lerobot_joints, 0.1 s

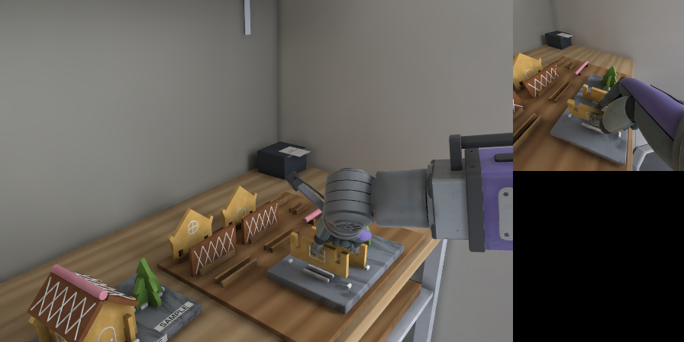R joints -15 79 19 -46 -70 129, 632 14 92, 48 -1 -87, -2 -100 -1, 0, tips 15 40 123, 16 59 122, 7 33 71, -8 28 64, -17 31 56. Torso joints 695. Base. Camera 297 599 506, 59 -72 -37, -78 -63 -2
{"j1.pos": -14.8, "j2.pos": 79.2, "j3.pos": 18.6, "j4.pos": -46.3, "j5.pos": -70.4, "j6.pos": 128.8, "grip.pos": 0, "thumb_x.pos": 15.5, "thumb_y.pos": 40.1, "thumb_z.pos": 122.5, "index_x.pos": 16.2, "index_y.pos": 59.0, "index_z.pos": 121.7, "middle_x.pos": 6.8, "middle_y.pos": 32.8, "middle_z.pos": 71.2, "ring_x.pos": -7.7, "ring_y.pos": 28.4, "ring_z.pos": 64.1, "little_x.pos": -16.8, "little_y.pos": 31.2, "little_z.pos": 56.4, "t1.pos": 694.8, "forward.pos": 0.0, "left.pos": 0.0, "turn_left.pos": 0.0}

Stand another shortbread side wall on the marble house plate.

{"j1.pos": -14.0, "j2.pos": 78.9, "j3.pos": 16.4, "j4.pos": -44.7, "j5.pos": -68.8, "j6.pos": 128.8, "grip.pos": 0, "thumb_x.pos": 17.5, "thumb_y.pos": 54.1, "thumb_z.pos": 116.5, "index_x.pos": 17.2, "index_y.pos": 51.0, "index_z.pos": 119.7, "middle_x.pos": 6.8, "middle_y.pos": 32.6, "middle_z.pos": 70.8, "ring_x.pos": -7.9, "ring_y.pos": 28.5, "ring_z.pos": 62.5, "little_x.pos": -16.2, "little_y.pos": 31.2, "little_z.pos": 57.2, "t1.pos": 694.8, "forward.pos": 0.0, "left.pos": 0.0, "turn_left.pos": 0.0}
